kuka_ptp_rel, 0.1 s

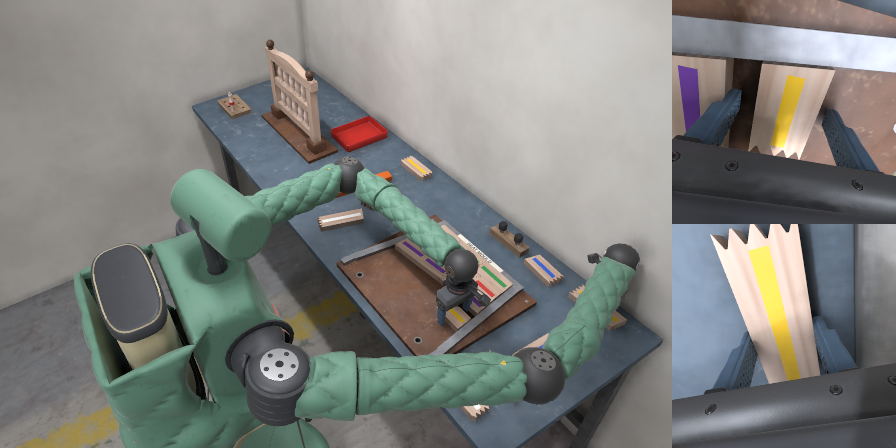R joints 83 28 -88 51 -94 84 111, 1042 -299 757, 0 0 -100, 100 4 0, 54. L joints 80 20 -89 106 79 -91 0, 661 -107 775, 0 0 -100, -100 -5 0, 84. Torso joints 537. Camera -50 -843 2068, 32 66 -68, 88 -48 -6

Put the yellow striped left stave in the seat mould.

R: PTP_REL {A1 0.42, A2 0.09, A3 0.09, A4 0.23, A5 0.09, A6 0.46, A7 0.12}
R: GRIP(41.1)
L: PTP_REL {A1 0.28, A2 0.04, A3 0.29, A4 0.35, A5 0.35, A6 -0.34, A7 0.26}
L: GRIP(84.1)
